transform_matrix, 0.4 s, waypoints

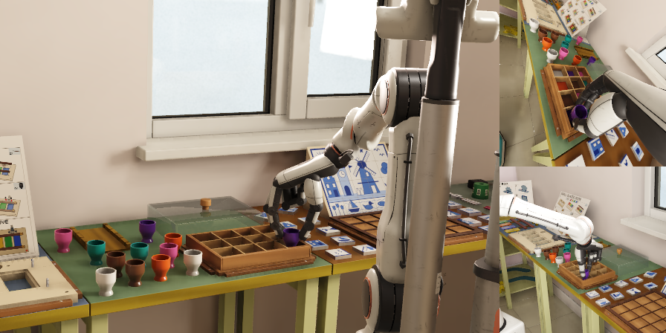R 477 -216 849, 2 6 -100, 90 43 5, 31, tips 21 38 177, 34 90 179, 9 90 178, -14 61 79, -31 59 72. Base. Camera -564 1143 1382, 64 -74 -22, -75 -66 4
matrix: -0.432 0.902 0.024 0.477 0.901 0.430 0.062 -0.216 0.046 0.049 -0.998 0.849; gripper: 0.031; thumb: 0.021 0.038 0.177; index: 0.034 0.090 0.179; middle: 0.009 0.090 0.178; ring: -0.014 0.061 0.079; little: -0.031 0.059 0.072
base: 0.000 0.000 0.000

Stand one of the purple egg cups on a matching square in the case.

matrix: -0.431 0.902 0.025 0.477 0.901 0.429 0.061 -0.215 0.044 0.049 -0.998 0.841; gripper: 0.016; thumb: 0.024 0.051 0.174; index: 0.032 0.080 0.176; middle: 0.009 0.086 0.176
